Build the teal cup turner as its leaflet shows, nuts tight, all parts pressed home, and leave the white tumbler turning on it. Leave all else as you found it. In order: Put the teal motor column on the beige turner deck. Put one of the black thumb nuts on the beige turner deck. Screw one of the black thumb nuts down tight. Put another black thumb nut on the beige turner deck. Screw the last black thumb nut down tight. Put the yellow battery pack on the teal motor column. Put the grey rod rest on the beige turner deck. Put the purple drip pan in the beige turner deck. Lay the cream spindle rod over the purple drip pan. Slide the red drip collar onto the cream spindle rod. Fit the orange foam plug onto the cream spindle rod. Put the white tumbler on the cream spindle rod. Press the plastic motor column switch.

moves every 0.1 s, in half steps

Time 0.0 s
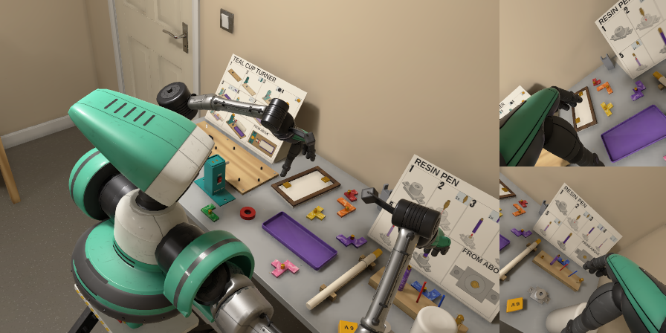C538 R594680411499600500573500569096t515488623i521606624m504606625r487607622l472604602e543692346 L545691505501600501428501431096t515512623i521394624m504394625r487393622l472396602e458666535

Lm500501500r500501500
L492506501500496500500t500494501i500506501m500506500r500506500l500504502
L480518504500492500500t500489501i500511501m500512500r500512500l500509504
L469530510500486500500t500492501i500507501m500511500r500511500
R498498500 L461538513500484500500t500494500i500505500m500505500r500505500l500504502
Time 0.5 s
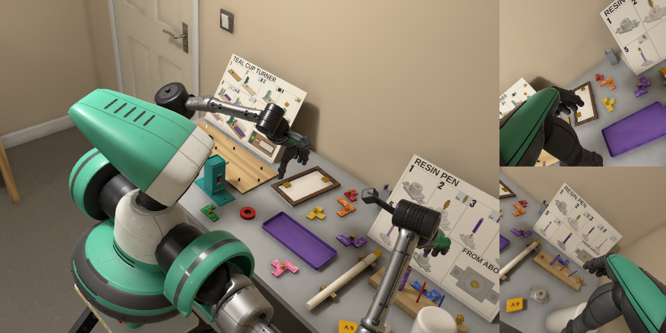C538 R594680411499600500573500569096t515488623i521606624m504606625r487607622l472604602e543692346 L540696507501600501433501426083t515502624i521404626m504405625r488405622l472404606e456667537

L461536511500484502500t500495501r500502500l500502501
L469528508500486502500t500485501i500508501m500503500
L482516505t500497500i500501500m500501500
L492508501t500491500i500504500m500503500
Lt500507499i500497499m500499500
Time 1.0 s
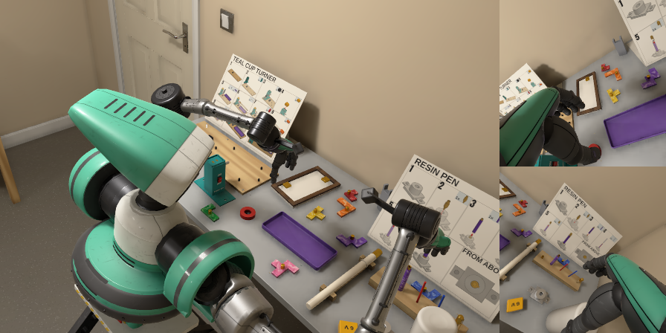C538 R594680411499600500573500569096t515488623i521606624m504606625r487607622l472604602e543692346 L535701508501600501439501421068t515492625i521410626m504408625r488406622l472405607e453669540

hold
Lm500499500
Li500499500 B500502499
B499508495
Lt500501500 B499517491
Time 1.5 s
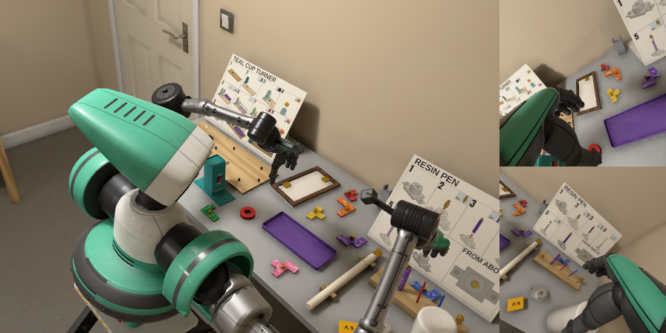C538 R593681410499600500573500568096t515488623i521606624m504606625r487607622l472604602e542692347 L535701508500600501438501422077t515499624i521406625m504407625r488406622l472405607e452669541

B498525486
B498533482
B497541477
B497548474
B497553470
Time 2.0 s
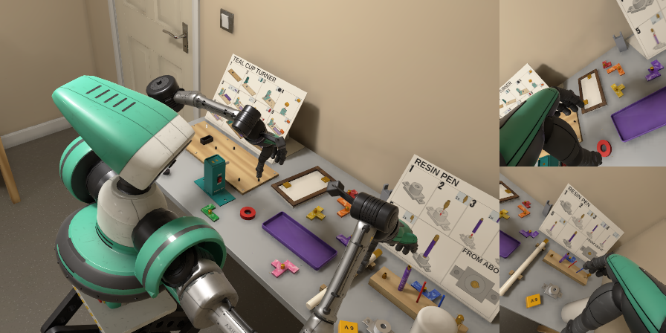C538 R576680413499600500578500562096t515488623i521606624m504606625r487607622l472604602e523692352 L525701515500600501432501427078t515500624i521406625m504407625r488406622l472405607e447669553

B497558468
B497562466
B496564464
B497566463
B497566463
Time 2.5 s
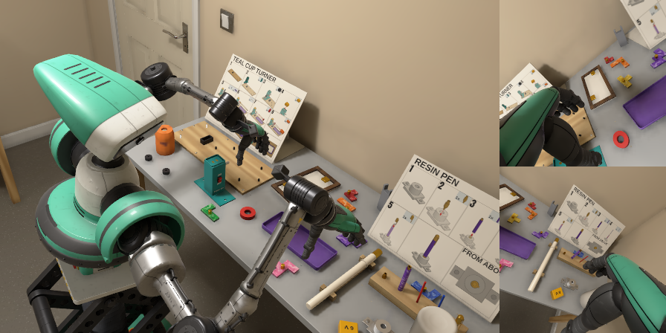C538 R549680420499600500585500552096t515488623i521606624m504606625r487607622l472604602e490692366 L512701528500600501423501436078t515500624i521406625m504407625r488406622l472405607e439669574

B497565464
B496563465
B496560467
B497555469
B497550473
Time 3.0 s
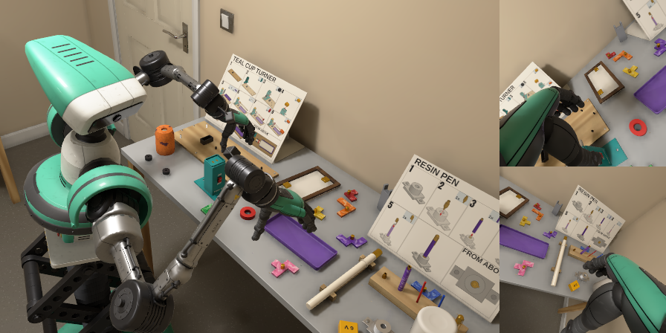C538 R525680430500600500591500541096t515488623i521606624m504606625r487607622l472604602e459692383 L501701541501600500416501445078t515500624i521406625m504407625r488406622l472405607e434669596

B497544476
B498536480
B498528484
B498520489
B499512494
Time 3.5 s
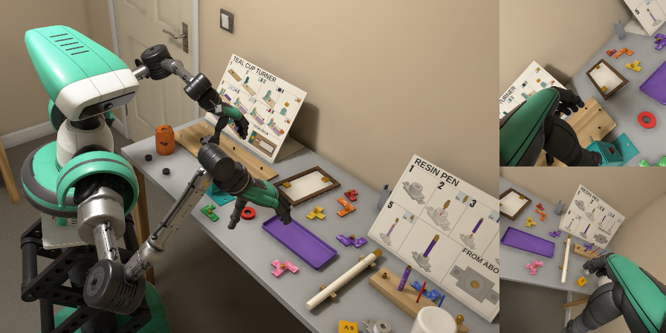C538 R514680436500600500593500536096t515488623i521606624m504606625r487607622l472604602e443692395 L496701548501600500413501450078t515500624i521406625m504407625r488406622l472405607e433669609

hold
hold
hold
hold
hold
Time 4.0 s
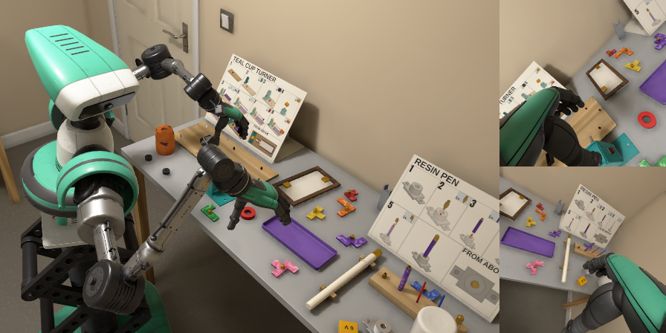C538 R514680436499600500593500536096t515488623i521606624m504606625r487607622l472604602e442692396 L496701548500600500413501451078t515500624i521406625m504407625r488406622l472405607e433669610

hold
hold
hold
L487510513500494500500
L472524528500488500500
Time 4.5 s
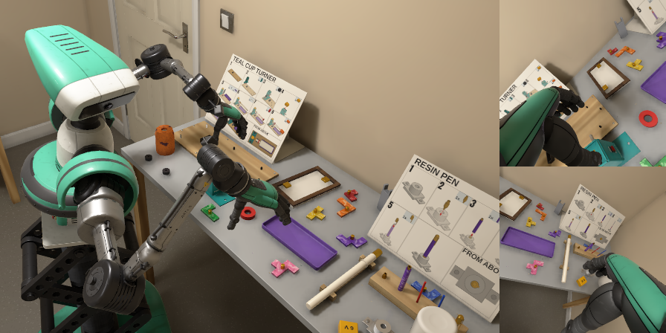C538 R514680436499600501593500536096t515488623i521606624m504606625r487607622l472604602e442692396 L495703550501600500414501448078t515500624i521406625m504407625r488406622l472405607e432670610

L456538545500482500500e467496537
L450546550500480502500e463496541
L459552541500484502500e473508534
L474556524500490502500e486520523
L489552509e497520510
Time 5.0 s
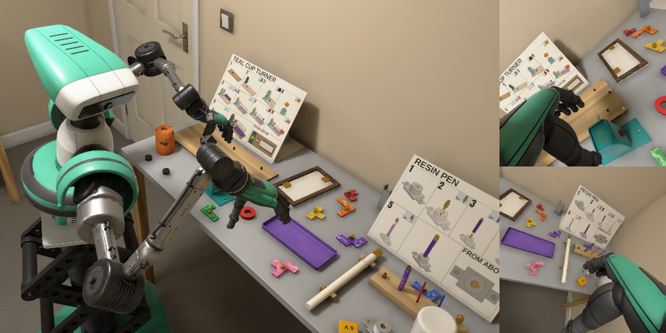C538 R514680436500600500593500536096t515488623i521606624m504606625r487607622l472604602e442691396 L485715559500600500422500438078t515500624i521406625m504407625r488406622l472405607e425672619

L498544504e502520506
L500524500e502508500
hold
hold
hold
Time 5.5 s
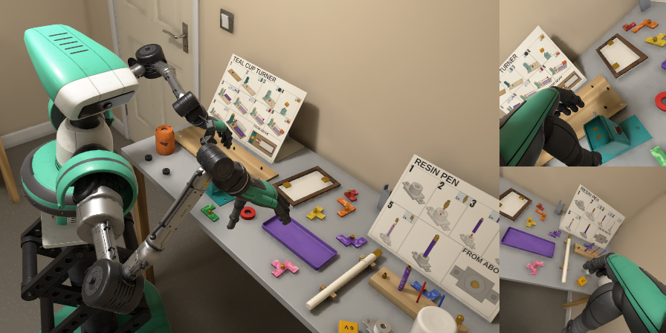C538 R514680436500600500593500536096t515488623i521606624m504606625r487607622l472604602e442691395 L485720559500600500422500438078t515500624i521406625m504407625r488406622l472405607e425674620

L500518500
L500538498
L500552498
L500554498
L498550498
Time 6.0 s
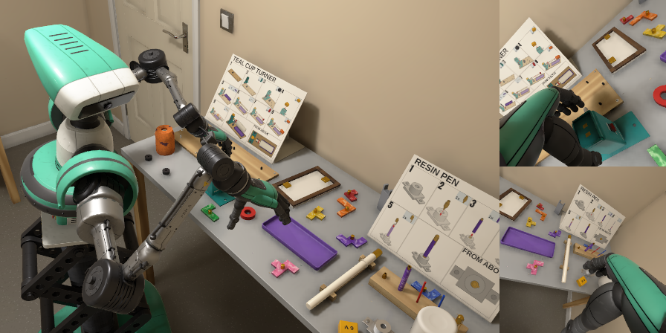C538 R514680436499600500593500536096t515488623i521606624m504606625r487607622l472604602e442691395 L485729559500600500422500438078t515500624i521406625m504407625r488406622l472405607e426678620

L498540498
L500522500502500498500
L500508500
hold
hold
Lt500495500i500505500m500505500r500505500l501512502
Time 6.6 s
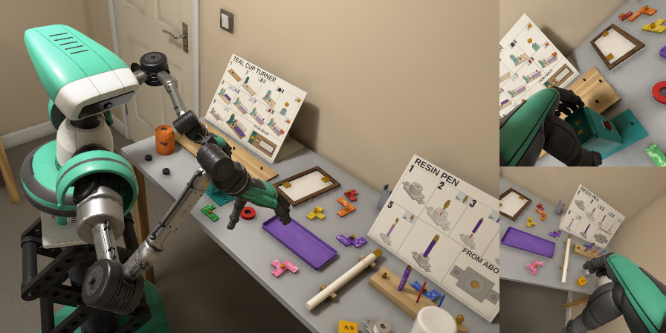C538 R514680436499600500593500536096t515488623i521606624m504606625r487607622l472604602e442691395 L485735559500600501422501438078t515500624i521406625m504407625r488406622l472405607e427681620

hold
Lt500495500i500505500m500505500r500505500l500510502
Lt500495500i500505500m500505500r500505500l500507501
Lt500495500i500505500m500505500r500505500l500506500
Lt500495500i500505500m500505500r500505500
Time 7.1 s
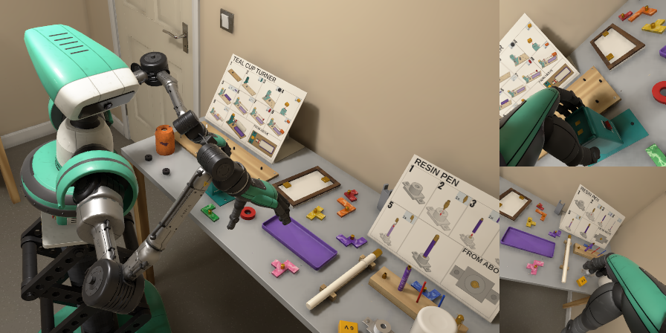C538 R514680436499600500593500536096t515488623i521606624m504606625r487607622l472604602e442691395 L485735559500600501422501438062t515492624i521415625m504415625r488414622l473422609e427681620

Lt500495500i500505500m500505500r500505500l500504500
Lt500495500i500505500m500505500r500505500l500505500
Lt500496500i500505500m500505500r500505500l500505500
Lt500499500i500501500m500501500r500506500l500497500
Lt501482498i500508499m500504499r500502500
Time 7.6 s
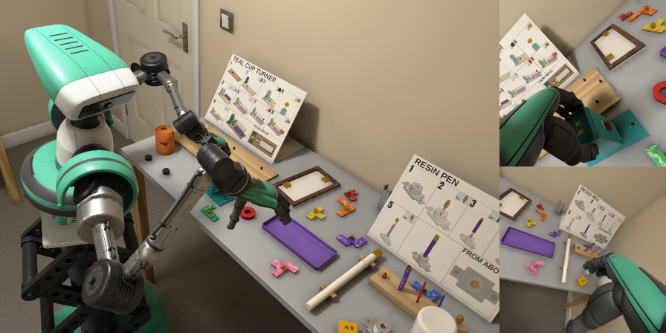C538 R514680436499600500593500536096t515488623i521606624m504606625r487607622l472604602e442691395 L485735559500600501422501438053t515489624i521420625m504420626r488421622l472427609e427681620

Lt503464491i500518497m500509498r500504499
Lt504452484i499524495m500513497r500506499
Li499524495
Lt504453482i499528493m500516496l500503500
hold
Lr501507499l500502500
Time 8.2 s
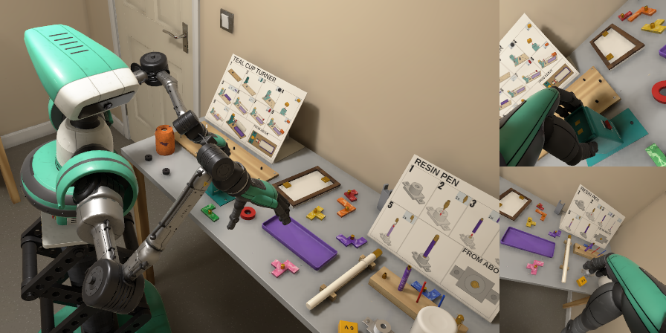C538 R514680436499600500593500536096t515488623i521606624m504606625r487607622l472604602e442691395 L485735559500600501422501438049t516485624i520420625m504420625r487420622l472425609e427681620

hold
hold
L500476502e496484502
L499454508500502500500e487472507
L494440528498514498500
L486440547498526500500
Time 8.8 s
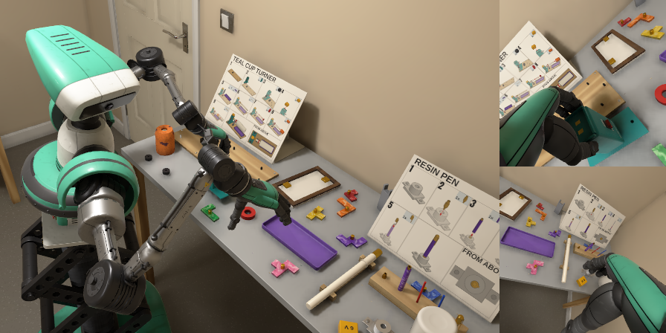C538 R514680436499600500593501536096t515488623i521606624m504606625r487607622l472604602e442692396 L484727562501600500418501443049t517485624i520420625m503420625r488421622l472425609e424678622

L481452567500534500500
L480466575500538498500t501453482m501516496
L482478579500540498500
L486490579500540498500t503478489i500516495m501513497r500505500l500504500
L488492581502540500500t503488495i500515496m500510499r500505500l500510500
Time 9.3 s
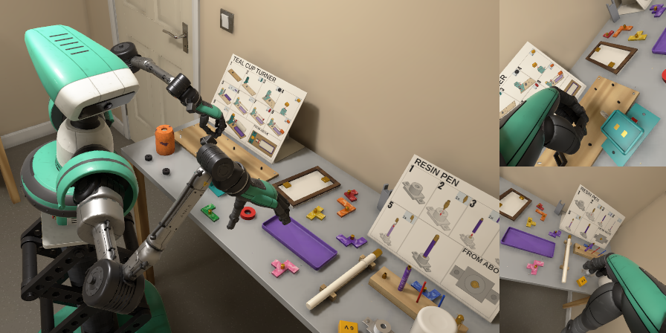C538 R514680436499600501593500536096t515488623i521606624m504606625r487607622l472604602e442692396 L480720580502600501404502470000t516447613i520441621m504438621r488428621l472426609e399681637

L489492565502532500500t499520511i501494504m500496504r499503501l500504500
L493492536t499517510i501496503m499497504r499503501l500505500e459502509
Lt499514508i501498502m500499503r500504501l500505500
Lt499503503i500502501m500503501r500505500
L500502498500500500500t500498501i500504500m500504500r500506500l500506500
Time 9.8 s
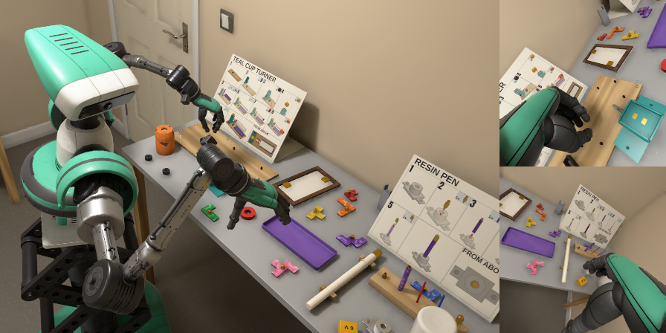C538 R514680436499600500593500536096t515488623i521606624m504606625r487607622l472604602e442692395 L479719588502600501401502484008t515463624i521439626m504440625r487435622l472437609e388683639

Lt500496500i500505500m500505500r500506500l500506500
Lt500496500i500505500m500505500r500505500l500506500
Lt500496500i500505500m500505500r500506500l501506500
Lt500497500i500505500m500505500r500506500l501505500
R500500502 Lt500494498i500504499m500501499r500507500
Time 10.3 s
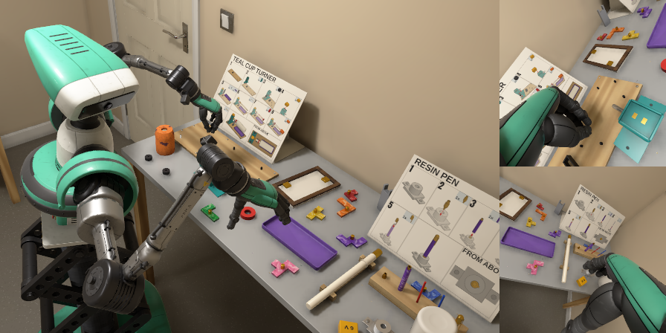C538 R514680436499600500593500536096t515488623i521606624m504606625r487607622l472604602e442692395 L479719588502600501401502484000t515458625i521446626m504448625r487445622l473446610e388683639

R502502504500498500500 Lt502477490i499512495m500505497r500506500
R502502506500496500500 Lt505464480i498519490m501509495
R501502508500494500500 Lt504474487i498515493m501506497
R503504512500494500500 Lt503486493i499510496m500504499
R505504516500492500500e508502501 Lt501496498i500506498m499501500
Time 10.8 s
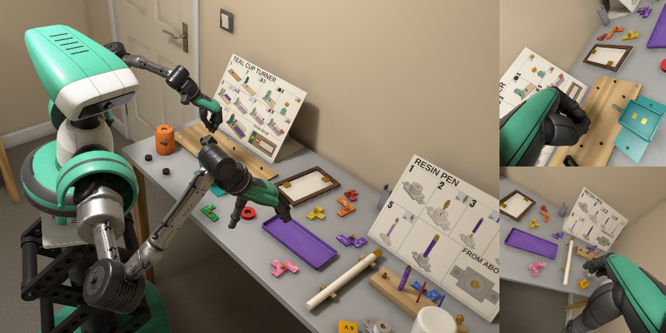C538 R514681438499600500592500540096t515488623i521606624m504606625r487607622l472604602e443691396 L479719588502600501401502484000t514452622i521445626m504448625r487449622l473447609e388683639

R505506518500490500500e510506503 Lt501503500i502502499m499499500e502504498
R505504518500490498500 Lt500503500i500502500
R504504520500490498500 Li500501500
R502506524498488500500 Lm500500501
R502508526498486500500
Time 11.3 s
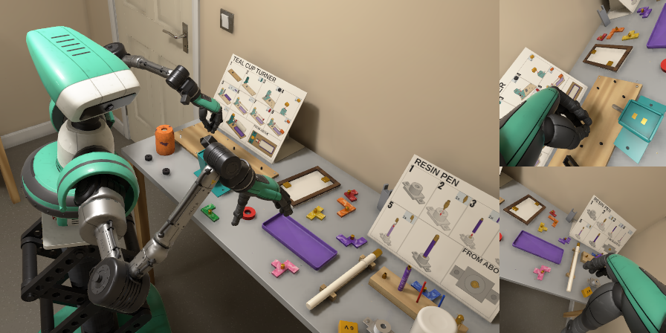C538 R515683444500600499587500549096t515488623i521606624m504606625r487607622l472604602e445691396 L479719588502600501401502484000t514456623i522446626m503447625r487449622l473447609e388683639

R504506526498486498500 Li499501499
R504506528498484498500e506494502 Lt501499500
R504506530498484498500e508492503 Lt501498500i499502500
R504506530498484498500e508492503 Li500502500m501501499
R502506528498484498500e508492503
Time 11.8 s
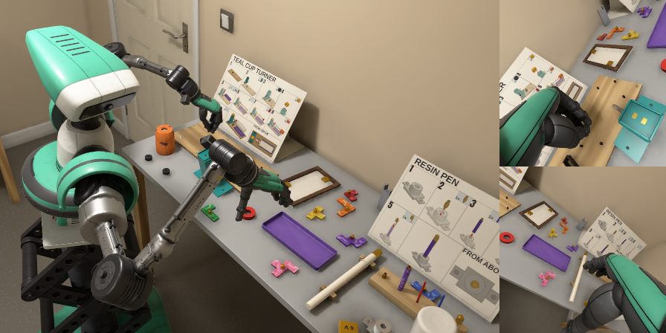C538 R516684451502600498580500561096t515488623i521606624m504606625r487607622l472604602e446690397 L479719588502600501401502484000t514456623i522446626m504448625r487449622l473447609e388683639

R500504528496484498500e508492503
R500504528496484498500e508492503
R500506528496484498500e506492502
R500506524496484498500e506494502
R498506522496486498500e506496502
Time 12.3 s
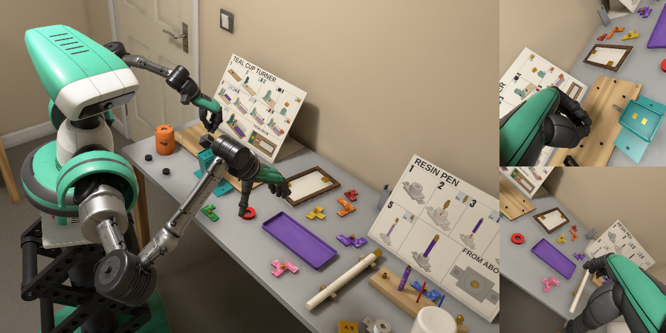C538 R516686458505600494570501571096t515488623i521606624m504606625r487607622l472604602e448688398 L479719588502600501401502484000t514456623i522446626m504447625r487449622l473447609e388682639

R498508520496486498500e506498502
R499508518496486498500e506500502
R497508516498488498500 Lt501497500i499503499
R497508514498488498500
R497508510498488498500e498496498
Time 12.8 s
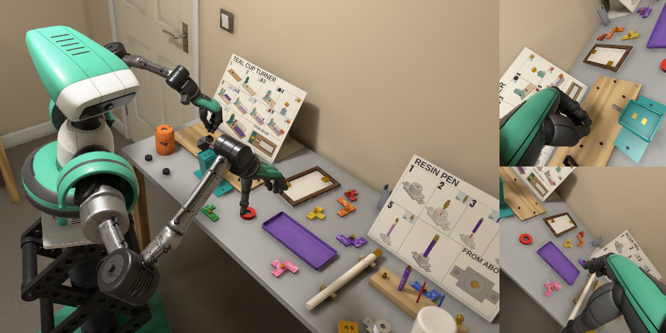C538 R516688462508599492561501579096t515488623i521606624m504606625r487607622l472604602e450687399 L479719588502600501401502484000t514455624i521446626m504447625r487449622l473447609e388683639

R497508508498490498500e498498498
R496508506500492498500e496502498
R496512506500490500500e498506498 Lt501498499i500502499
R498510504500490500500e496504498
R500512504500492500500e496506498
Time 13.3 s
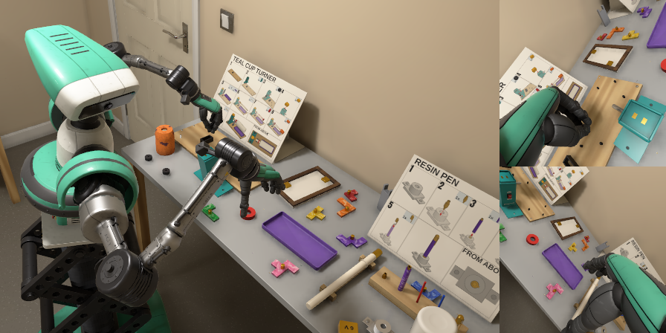C538 R515691463509599493554501584096t515488623i521606624m504606625r487607622l472604602e449688398 L479719588502600501401502484000t514455624i521446626m504447625r487449622l473447609e388682639

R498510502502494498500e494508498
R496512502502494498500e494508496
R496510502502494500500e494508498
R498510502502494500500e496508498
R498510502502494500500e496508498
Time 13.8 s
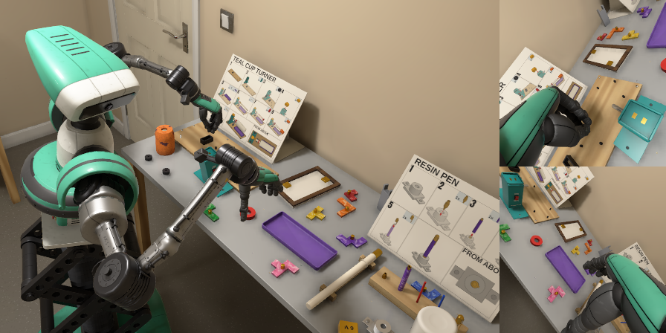C538 R515694464510599495550499587096t515488623i521606624m504606625r487607622l472604602e448690398 L479719588502600501401502484000t514455623i521446626m504447625r487449622l473447609e388683639

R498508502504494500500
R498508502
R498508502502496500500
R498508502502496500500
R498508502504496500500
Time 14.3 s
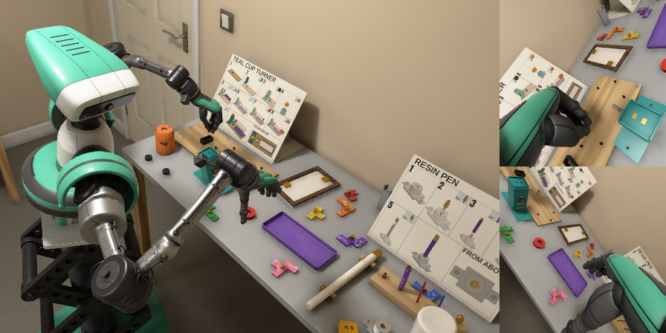C538 R514696465510599498546497589096t515488623i521606624m504606625r487607622l472604602e446691397 L479719588502600501401502484000t514455623i521446626m504447625r487449622l473447609e388683639

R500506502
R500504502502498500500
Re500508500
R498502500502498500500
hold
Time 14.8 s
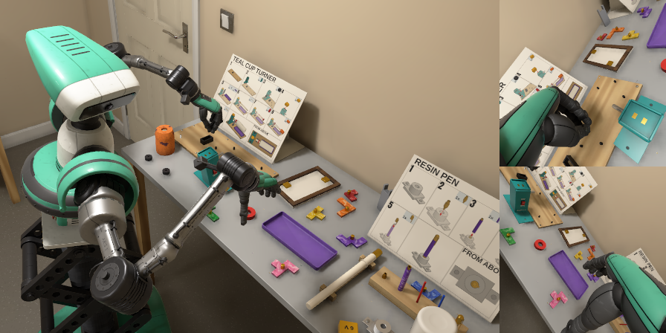C538 R514697465510600500545496589096t515488623i521606624m504606625r487607622l472604602e446692397 L479719588502600501401502484000t514455623i521446626m504447625r487449622l473447609e388683639

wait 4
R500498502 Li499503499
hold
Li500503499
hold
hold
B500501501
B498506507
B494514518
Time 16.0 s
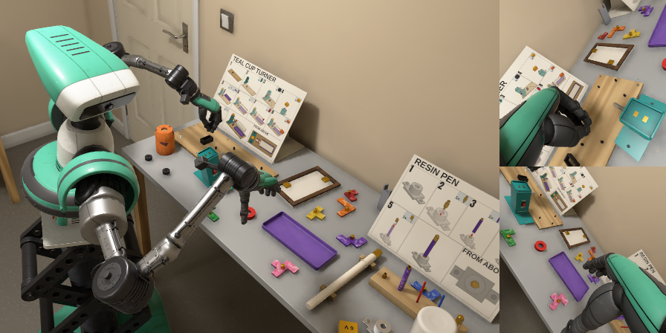C538 R514697468510600500543495590096t515488623i521606624m504606625r487607622l472604602e446692398 L477719590502600502401502483000t514455623i522446626m504447625r487449622l473447609e387683640

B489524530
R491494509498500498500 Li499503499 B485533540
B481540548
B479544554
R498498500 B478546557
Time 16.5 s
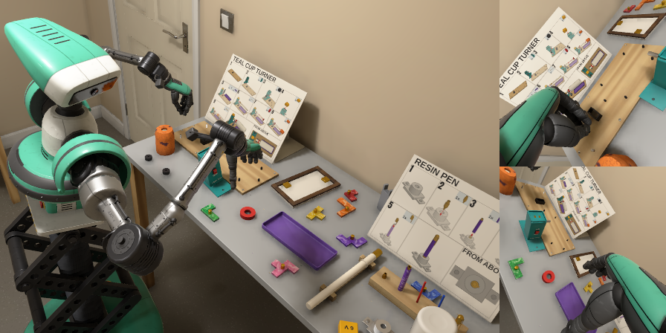C538 R505697499510599501530496595096t515488623i521606624m504606625r487607622l472604602e448692421 L451719615502600502405502469000t514455623i521446626m504447625r487449622l473447609e353683652

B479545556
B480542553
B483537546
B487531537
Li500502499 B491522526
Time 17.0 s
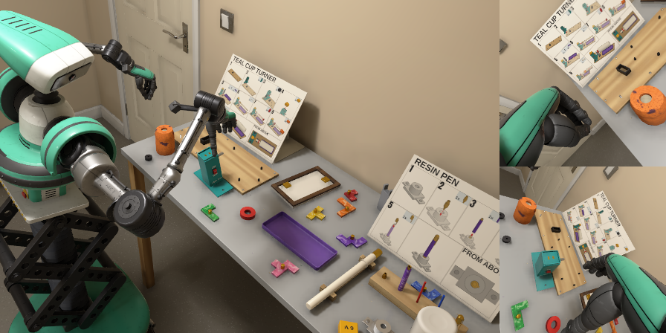C538 R486696537510599503512496599096t515488623i521606624m504606625r487607622l472604602e446692448 L412719641502600502412503452000t514455623i521446626m504447625r487449622l473447609e313683659

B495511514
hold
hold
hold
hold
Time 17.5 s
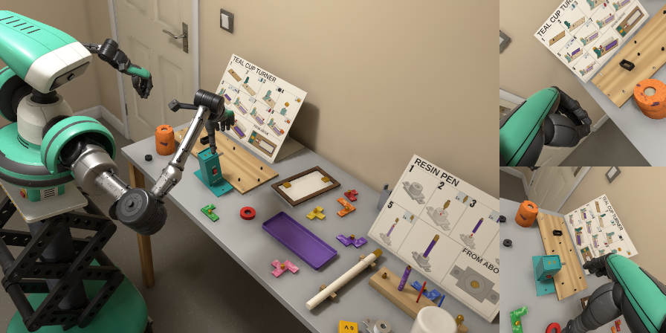C538 R486697539510599503511496599096t515488623i521606624m504606625r487607622l472604602e445692452 L410719642501600502413502451000t514455623i521446626m504447625r487449622l473447609e307683659

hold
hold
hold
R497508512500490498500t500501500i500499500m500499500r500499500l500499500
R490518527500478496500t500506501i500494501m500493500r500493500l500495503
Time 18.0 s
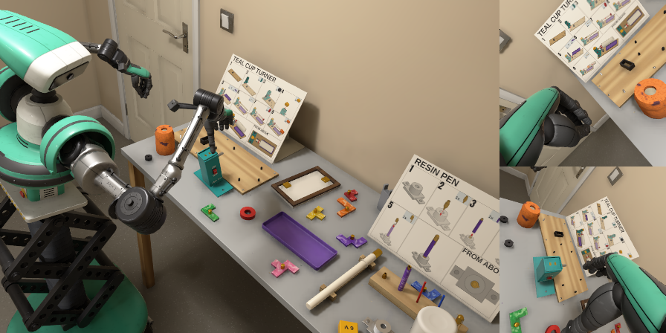C538 R485698541511599504506496600096t515489623i521604625m504606625r487606622l472603603e445692452 L410719642502600502413502451000t514455623i521446626m504447625r487449622l473447609e307683659

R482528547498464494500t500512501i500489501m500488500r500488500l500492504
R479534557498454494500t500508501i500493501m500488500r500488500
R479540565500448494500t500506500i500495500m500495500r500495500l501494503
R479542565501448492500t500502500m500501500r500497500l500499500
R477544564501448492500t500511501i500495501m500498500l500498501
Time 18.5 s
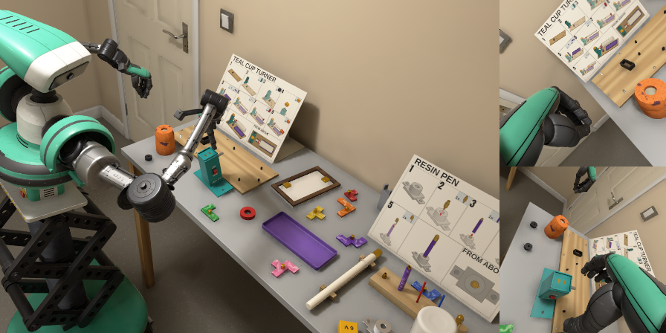C538 R480707556515599508465497594079t515500624i521594625m504595625r488593622l472595607e451687458 L410719643502600502413502451000t514455623i521446626m504447625r487449622l473447609e307683659

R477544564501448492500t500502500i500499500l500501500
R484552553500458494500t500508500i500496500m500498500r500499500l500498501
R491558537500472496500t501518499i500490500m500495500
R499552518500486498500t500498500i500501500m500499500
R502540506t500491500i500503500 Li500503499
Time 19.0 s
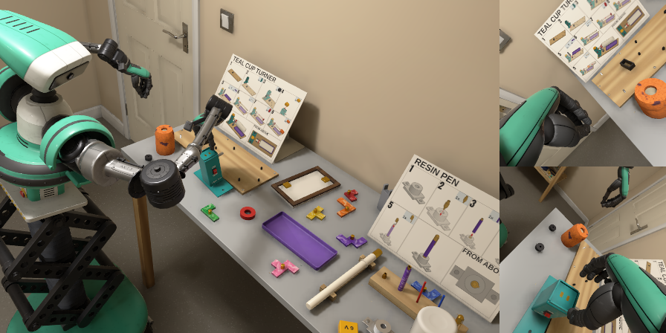C538 R477720567515598512441500581058t516515625i521586626m504590625r488592622l472592608e457683466 L410719643502600502413502451000t514455623i521446626m504447625r487449622l473447609e307683659

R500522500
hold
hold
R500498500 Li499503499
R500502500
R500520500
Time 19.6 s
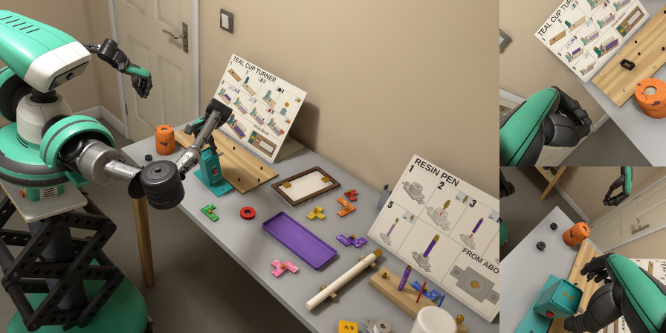C538 R477723567516598512441500581074t515502625i521591626m504591625r488592622l472592608e457683466 L410719643502600502413502451000t514455623i521446626m504447625r487449622l473447609e307683659

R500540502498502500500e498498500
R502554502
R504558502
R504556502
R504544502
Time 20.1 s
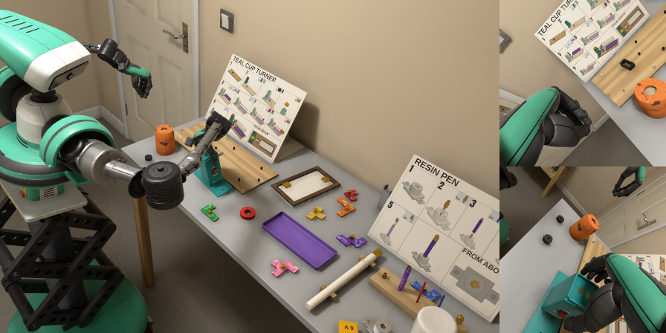C538 R477736567516598511441501581074t515502625i521591626m504591625r488592622l472592608e457684467 L410719643502600502413502451000t514455623i521446626m504447625r487449622l473447609e307683659

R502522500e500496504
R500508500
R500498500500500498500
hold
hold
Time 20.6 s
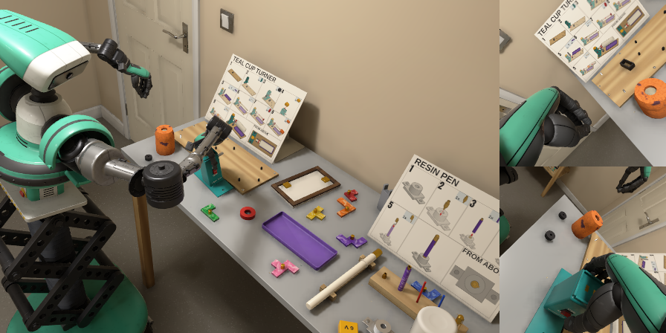C538 R478739567517598511441501581074t515502625i521591626m504591625r488592622l472592608e457683467 L410719643502600502413502451000t514455623i521446626m504447625r487449622l473447609e307683659

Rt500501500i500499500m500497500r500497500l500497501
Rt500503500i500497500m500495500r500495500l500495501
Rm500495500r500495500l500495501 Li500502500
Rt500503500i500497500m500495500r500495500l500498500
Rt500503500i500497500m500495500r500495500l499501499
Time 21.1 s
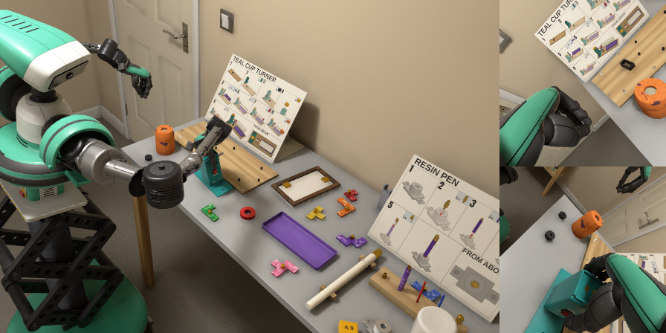C538 R478739567517598511441501581067t515505625i521588626m504585625r488586622l473583611e457683467 L410719643502600502413502451000t514455623i521445626m504447625r487449622l473447609e307683659

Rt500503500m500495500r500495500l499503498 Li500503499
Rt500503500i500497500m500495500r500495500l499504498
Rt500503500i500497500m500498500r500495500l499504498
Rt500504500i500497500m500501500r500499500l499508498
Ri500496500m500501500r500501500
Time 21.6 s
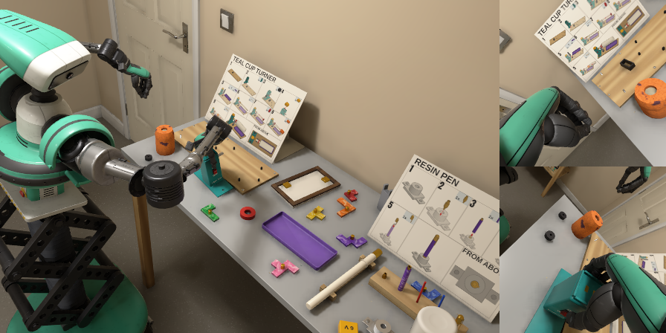C538 R478739567517598511441501581058t515510625i521583626m504582625r488581622l473586610e457683467 L410719643502600502413502451000t514455623i522446626m504447625r487449622l473447609e307683659

Rt500504500
Rt500504500i500496500
Rt500504500i500501500
Rt500504500
Rt500504500
Rt500507499i500496499m500497499r500499500
Rt501525494i500486498m500492498r500496500l500499500
